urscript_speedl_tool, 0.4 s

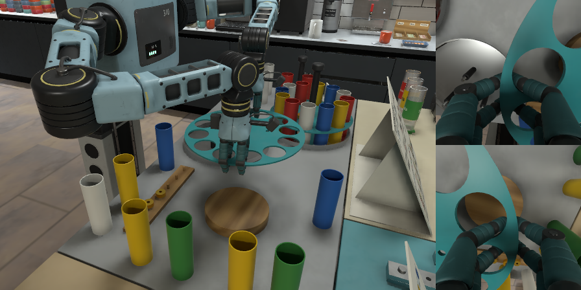R 40 408 620, 1 100 0, -21 0 -98, 1, tips 19 -7 131, 19 10 131, -19 11 131, -19 -10 131. L 102 409 904, 0 100 -1, -22 -1 -98, 0, tips 19 5 128, 19 -5 129, -19 -5 129, -19 4 129. Base. Camera 593, 0 50 87, 100 0 0

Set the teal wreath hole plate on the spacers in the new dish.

speedl(in_tool([-0.061, -0.072, -0.014, 0.01, -0.01, 0.35]), a=5) # right
rq_move(255) # right
set_thumb([0.000, 0.057, -0.044]) # right
set_index([0.000, -0.099, -0.071]) # right
set_middle([0.000, -0.097, -0.071]) # right
set_ring([0.000, 0.096, -0.069]) # right
speedl(in_tool([0.043, -0.066, -0.011, -0.01, 0.01, 0.36]), a=5) # left
rq_move(255) # left
set_thumb([0.000, 0.001, 0.001]) # left
set_index([0.000, 0.001, -0.003]) # left
set_middle([0.000, 0.000, -0.003]) # left
set_ring([0.000, -0.002, -0.002]) # left
set_base([0.000, 0.000, 0.000])
